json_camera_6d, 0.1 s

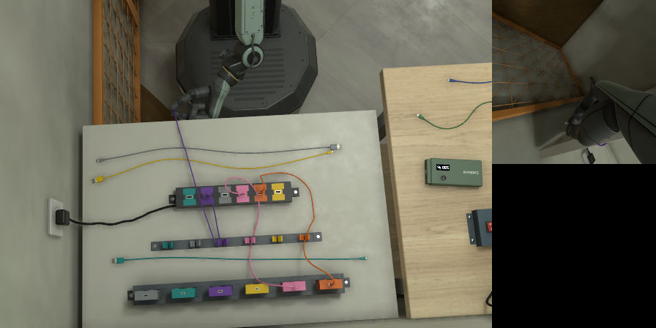R -200 -153 1542, -97 22 -13, 15 89 43, 0, tips 19 48 148, 22 66 150, 8 54 75, -14 52 67. Base. Camera 2269, 0 -20 -98
{"arm": {"position": [-0.200, -0.153, 1.542], "rotation": [-0.215, -0.391, 0.895, 0.147, 0.893, 0.425], "gripper": 0.000, "thumb": [0.019, 0.048, 0.148], "index": [0.022, 0.066, 0.150], "middle": [0.008, 0.054, 0.075], "ring": [-0.014, 0.052, 0.067]}, "base": [0.000, 0.000, 0.000]}

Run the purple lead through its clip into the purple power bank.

{"arm": {"position": [-0.201, -0.154, 1.544], "rotation": [-0.134, -0.403, 0.905, 0.154, 0.894, 0.421], "gripper": 0.000, "thumb": [0.023, 0.060, 0.144], "index": [0.024, 0.055, 0.146], "middle": [0.008, 0.054, 0.075], "ring": [-0.014, 0.052, 0.067]}, "base": [0.000, 0.000, 0.000]}
